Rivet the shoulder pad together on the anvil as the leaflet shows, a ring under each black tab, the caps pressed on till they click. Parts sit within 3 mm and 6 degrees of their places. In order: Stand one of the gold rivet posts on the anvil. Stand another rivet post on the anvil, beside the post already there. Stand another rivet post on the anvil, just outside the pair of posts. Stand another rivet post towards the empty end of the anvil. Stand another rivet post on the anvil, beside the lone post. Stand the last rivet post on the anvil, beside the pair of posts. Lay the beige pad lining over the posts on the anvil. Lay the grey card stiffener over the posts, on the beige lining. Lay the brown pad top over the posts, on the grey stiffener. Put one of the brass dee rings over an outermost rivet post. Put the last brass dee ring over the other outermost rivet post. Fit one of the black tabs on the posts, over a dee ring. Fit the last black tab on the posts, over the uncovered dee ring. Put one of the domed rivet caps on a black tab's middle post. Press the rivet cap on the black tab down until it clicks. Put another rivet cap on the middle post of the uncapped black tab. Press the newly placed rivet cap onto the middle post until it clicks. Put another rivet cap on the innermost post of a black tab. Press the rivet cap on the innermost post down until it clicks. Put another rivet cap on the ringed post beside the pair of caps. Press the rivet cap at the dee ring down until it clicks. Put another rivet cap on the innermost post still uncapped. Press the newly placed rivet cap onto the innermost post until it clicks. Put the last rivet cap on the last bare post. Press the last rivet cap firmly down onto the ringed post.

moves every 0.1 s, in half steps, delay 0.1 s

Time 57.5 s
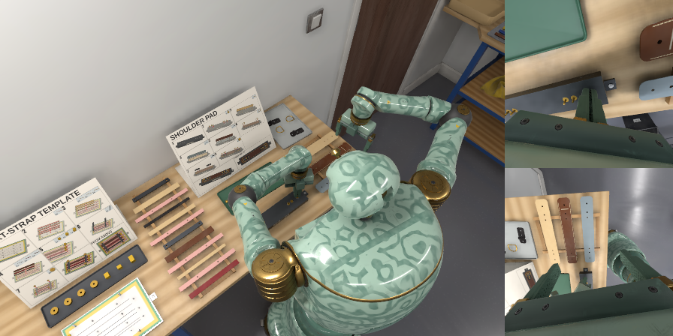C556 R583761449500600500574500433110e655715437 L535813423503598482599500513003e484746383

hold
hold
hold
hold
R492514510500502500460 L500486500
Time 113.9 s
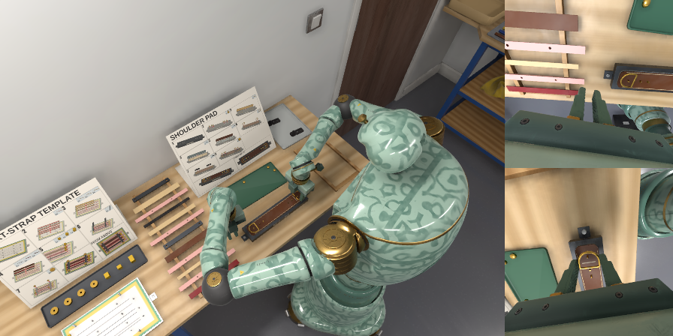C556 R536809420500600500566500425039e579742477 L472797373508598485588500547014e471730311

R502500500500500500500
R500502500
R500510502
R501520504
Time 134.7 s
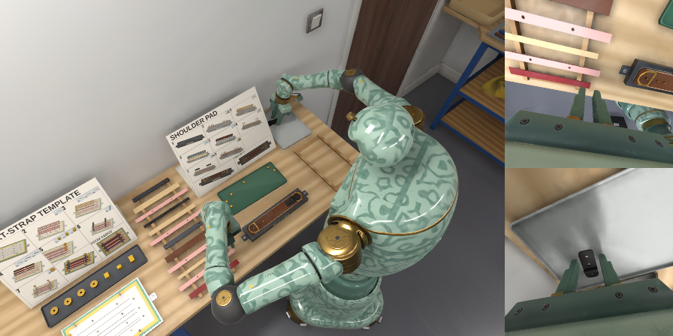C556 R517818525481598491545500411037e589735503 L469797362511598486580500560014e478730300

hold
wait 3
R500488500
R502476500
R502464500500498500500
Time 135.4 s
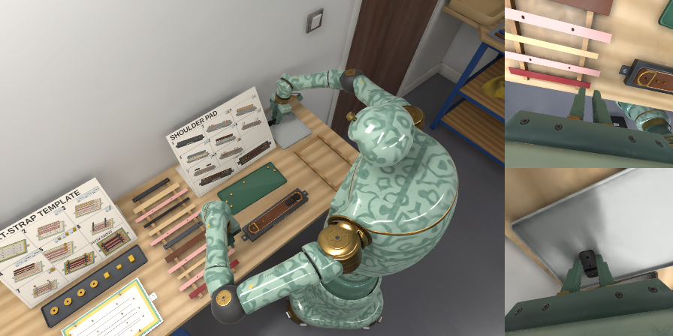C556 R517817525481598491545500411026e589735503 L469797362511598486580500560014e478730300

R503456495500496500500
R519446487500488500500
R541442473500478500500
R567452454498470500500
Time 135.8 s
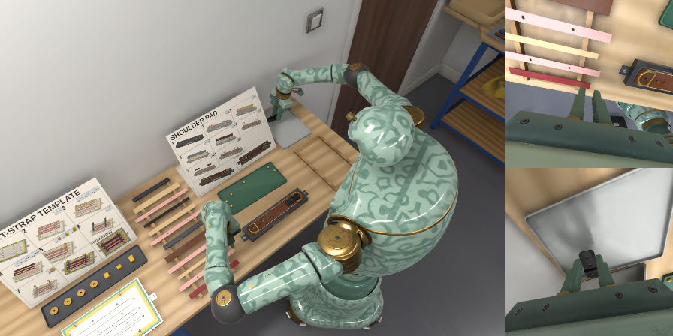C556 R520806523482598490551501414026e597727507 L469797362511598486580500560014e478730300

R588466439498466499500
R599476434498464499500
R597482434498464499500
R588486441498466499500
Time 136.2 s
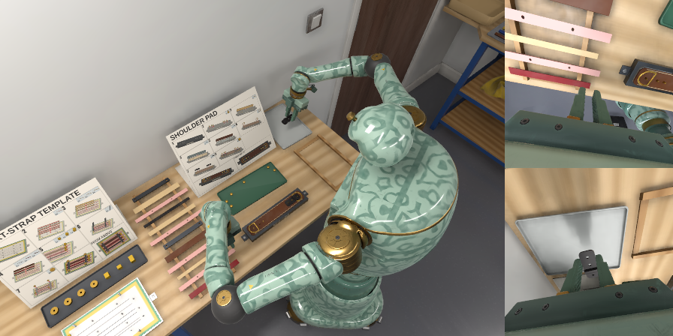C556 R535800513484598487568501426026e613722509 L469797362511598486580500560014e478730300

R576488448498472499500
R560492458500478498500
R546494468500482498500
R527496483
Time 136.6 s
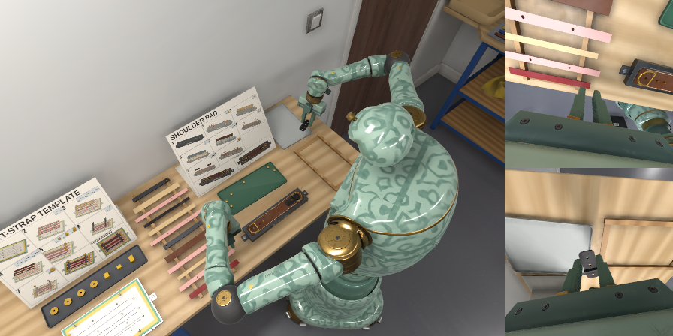C556 R552797502487598484581501442026e628720509 L469797362511598486580500560014e478730300

hold
hold
hold
hold
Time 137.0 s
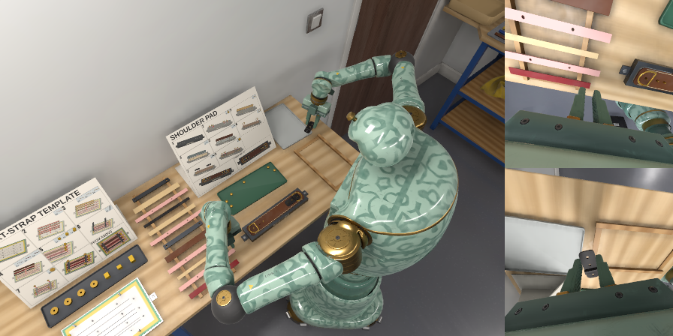C556 R555797500489598482584500445026e630720508 L469797362511598486580500560014e478730300

B498506493
B495515480
B493525466
R500496494 B491534455
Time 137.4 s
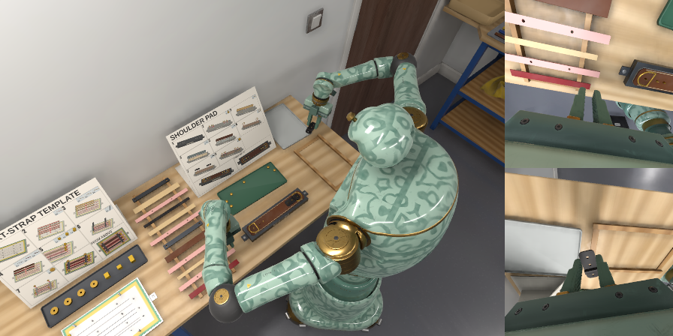C556 R558797499488598482582500443026e633720504 L468797363510598486582500558014e475730300

B489540447
B488543443
B488544443
B489541447
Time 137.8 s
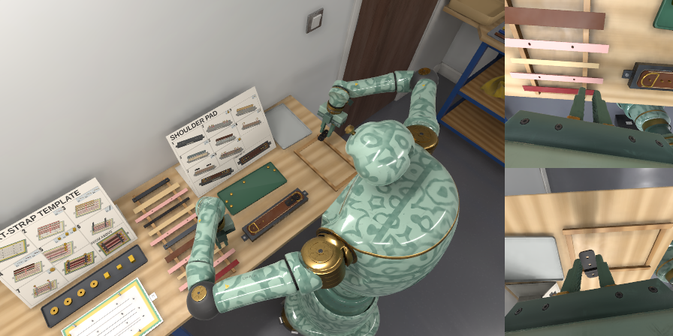C556 R571797486486598485573500432026e647720481 L463797365508598484589500545014e460730303

B491535455
B493526466
B495516479
hold
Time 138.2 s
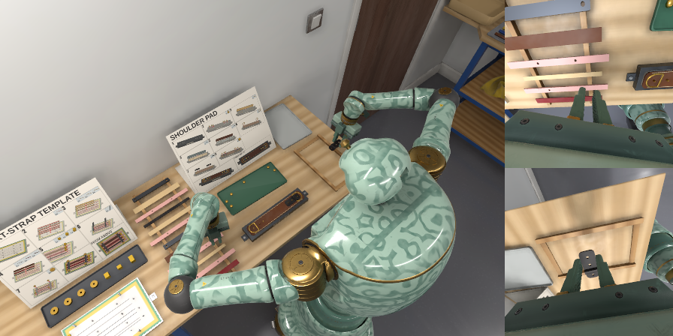C556 R582797473484598487562500422026e656720456 L457797368506598484595500532014e445730307

hold
hold
hold
hold
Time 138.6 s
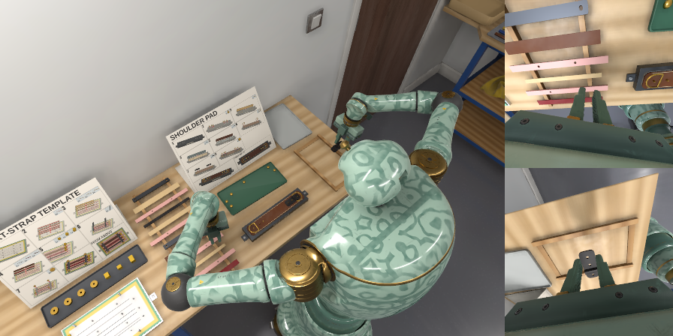C556 R582797472484598487562500422026e656720456 L457797369506598483595500531014e445730307

R486500485
R470502470
R453504454
R440504441
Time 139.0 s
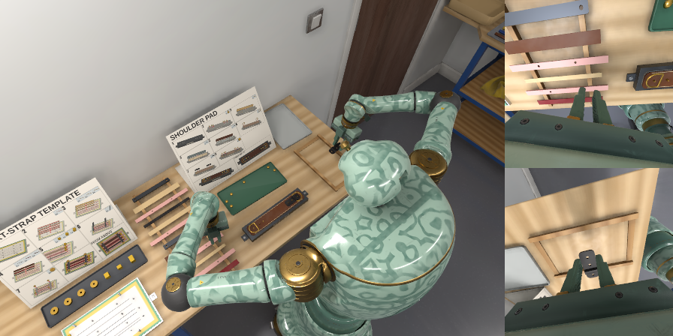C556 R579797469484598487562500422026e655721457 L457797369506598483595500531014e445730307

R427504430
R416504422
R412506415
R412506413
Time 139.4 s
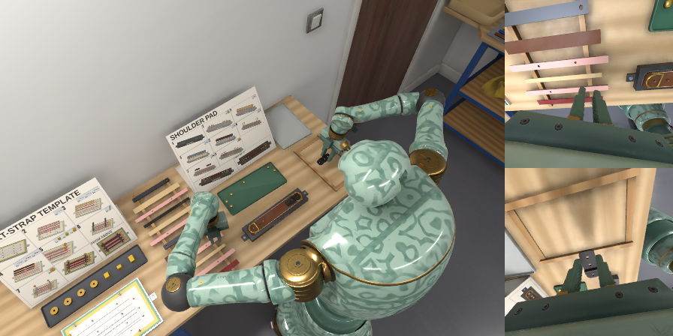C556 R562798453484598487562500422026e638724464 L457797369506598483595500531014e445730307

R412506415e397514518
R411504415
R411504415
R412506415
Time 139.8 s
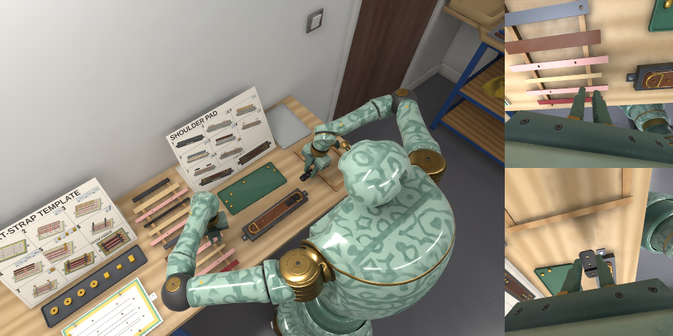C556 R545800437484598487562500422026e621727466 L457797369506598483595500531014e445730307

R412506415
R412504415
R411504415
R413506417
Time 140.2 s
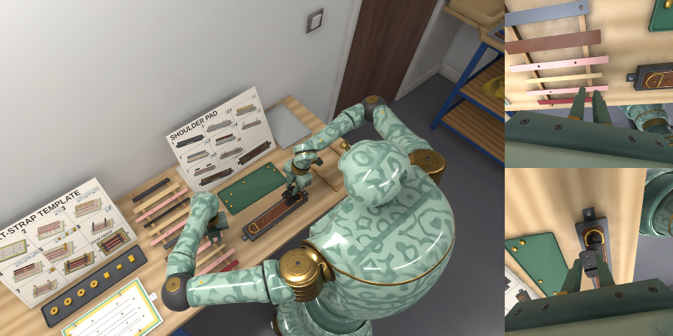C556 R524801416484598487562500422026e590733460 L457797369506598483595500531014e445730307

R418506420
R424506426
R435510438
R447516452
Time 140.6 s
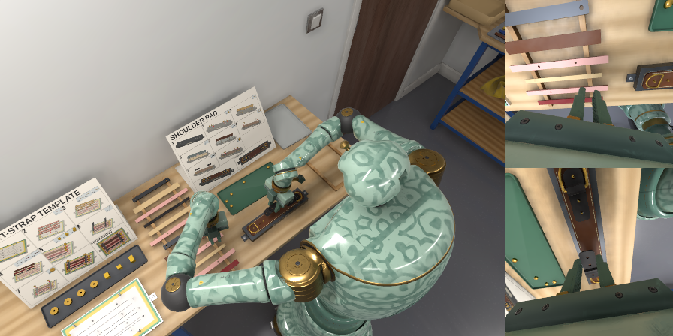C556 R509803401484598488562500422026e574735451 L457797369506598483595500531014e445730307

R468524471
R484528487
R498520499
hold
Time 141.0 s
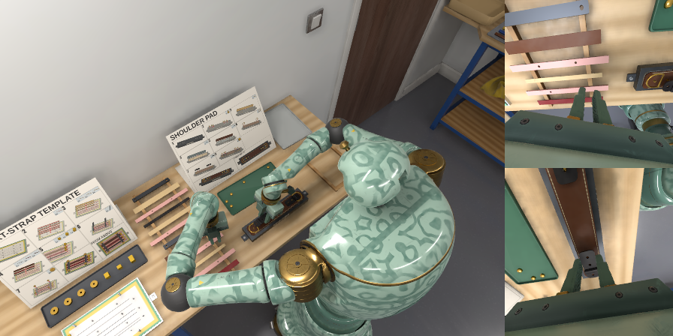C556 R501808393484598487562500422026e567739444 L457797369506598483595500531014e445730307

R500500502
hold
R498500499
R492504494498502500500
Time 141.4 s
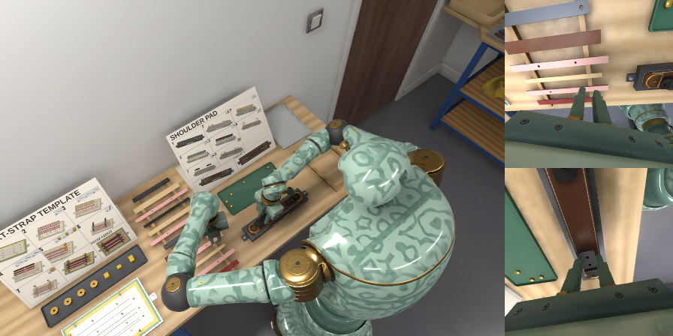C556 R501808393483598487562500422026e567739444 L457797369506598484595500531014e445730307

R484508487
R487508491
R495508497
R500508500
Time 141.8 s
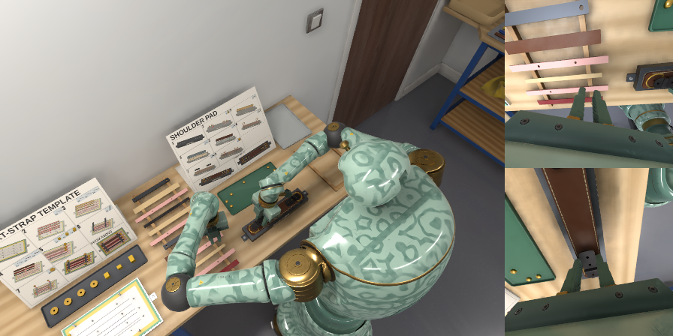C556 R499810392483598487561500421026e565740442 L457797369506598483595500531014e445730307

R502508500
R502508500
R500508500
hold
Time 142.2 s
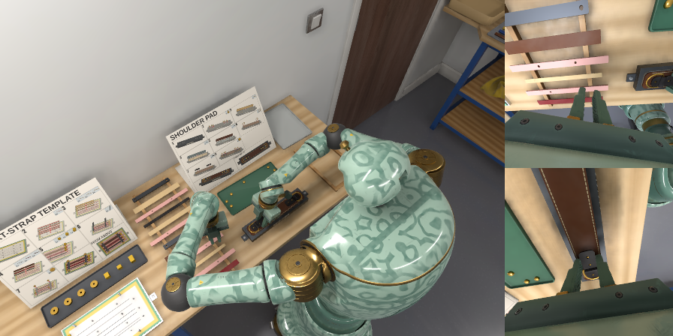C556 R499812392483598487561500421026e565742441 L457797369506598483595500531014e445730307

hold
R500500500500500500511
hold
hold
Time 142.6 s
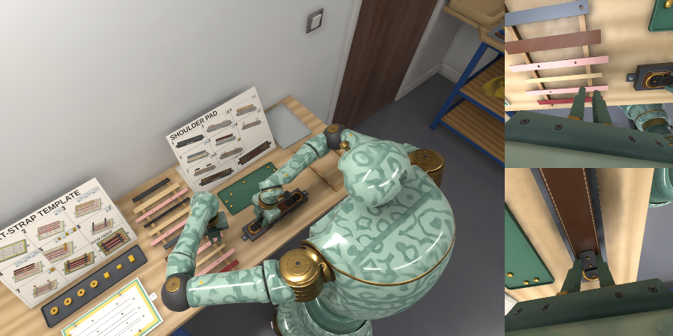C556 R499812392483598487561500421031e565742441 L457797369506598484595500531014e445730307

R502500500
L500500500500500500524
R502492500 L498500499504490501500
R502480500 L493500496509474504500
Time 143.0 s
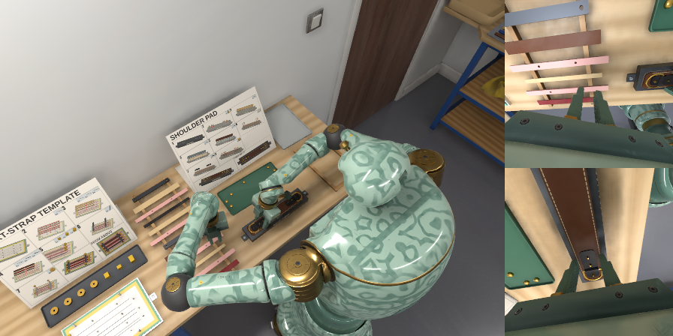C556 R499812392483598487561500421037e565742441 L457797369506599485594500534038e445730306

R500468502 L488498493515458509500
R501464506500502500481 L483498492517446510500
R503470514501514498500 L481500490518440514500
R504480524501532498500 L477500489518436516500
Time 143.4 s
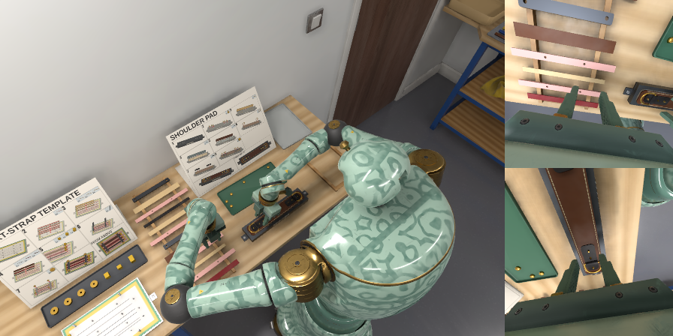C556 R499806393483598487560500420023e565739443 L454797367503600496579500561038e446729300

R507488535501546498500 L476500487517438518500
R509492545501558496500 L478498487513440519500
R510496549501564496500 L481498488511448518500
R513498550501568496500 L483498490506458515500
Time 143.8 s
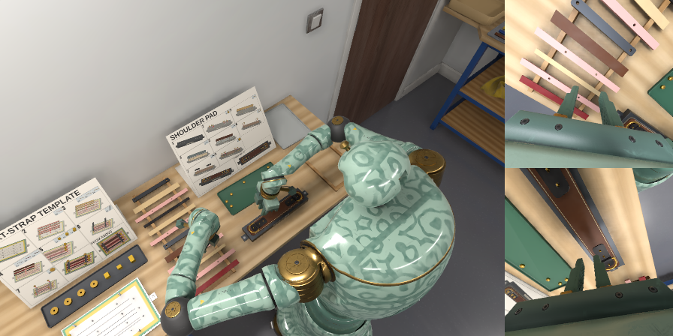C556 R500803401482598494527499404018e568737446 L449797365489599505544500590038e448727292

R513500550501568496500 L490500492502474510500
R513500552500568494500
R513500552499568494500
R513500552499568496500
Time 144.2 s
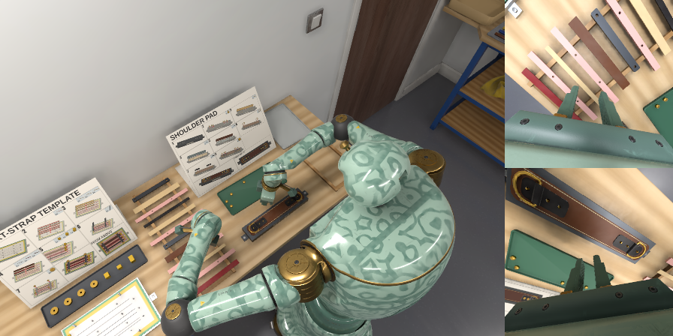C556 R503803414486599504470499404018e572738449 L447797363482598505529500596038e448727290

R515500550499568496500e516514506
R515500550499568494500
R513500550497568495500
R513500550497568497500
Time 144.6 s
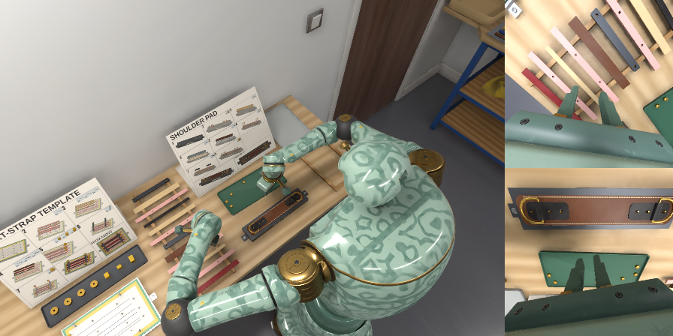C556 R506803424492599507427499431018e576741450 L447797363482598505530500596038e448727290

R514500548497568497500e511492510
R514500548498568499500
R512498548498568499500
R514500548496568499500
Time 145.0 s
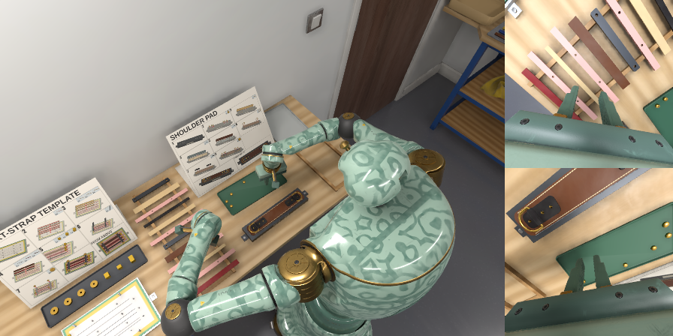C556 R508804434497600508405499469018e578740452 L447797363482598505530500595038e448727290

R512500548496568499500
R512500548496568499500e512498507
R512500548496568501500e513496509
R512502547496568501500
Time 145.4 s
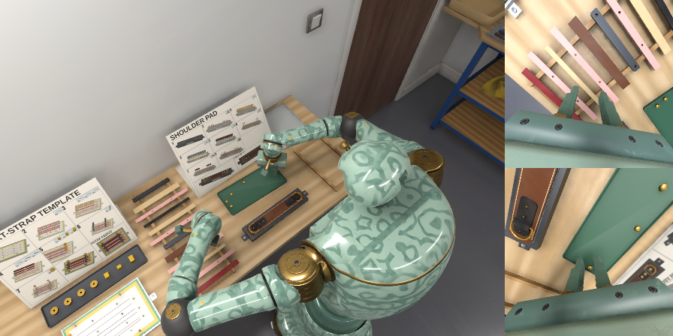C556 R510804444501600505402500520018e581741453 L447797363482598505530500595038e448727290

R511508545496566501500
R511510545497566503500 L500498500
R509518537499562502500e513512501
R506524525499554502500e506508500
